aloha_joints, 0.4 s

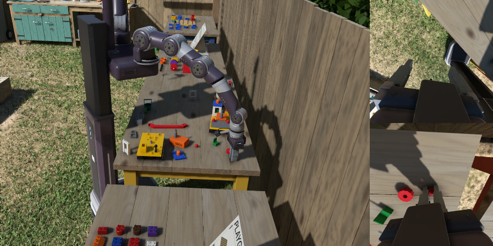R joints 60 93 11 37 0 39 -42, 311 -623 813, 0 0 -100, -32 -95 0, 14. L joints 66 24 28 102 0 26 -66, 209 514 1071, 0 0 -100, 0 -100 0, 94. Torso joints 884. Base. Camera -584 -1633 1677, 46 76 -46, 86 -50 4
[1.144, 0.410, 0.497, 1.789, -0.001, 0.446, -1.143, 1.00, 1.049, 1.624, 0.199, 0.638, 0.007, 0.681, -0.730, 0.15, 0.884, 0.000, 0.000, 0.000]

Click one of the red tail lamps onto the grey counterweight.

[1.145, 0.411, 0.497, 1.788, -0.001, 0.447, -1.144, 1.00, 1.039, 1.369, 0.324, 0.846, 0.007, 0.603, -0.721, 0.00, 0.884, 0.000, 0.000, 0.000]
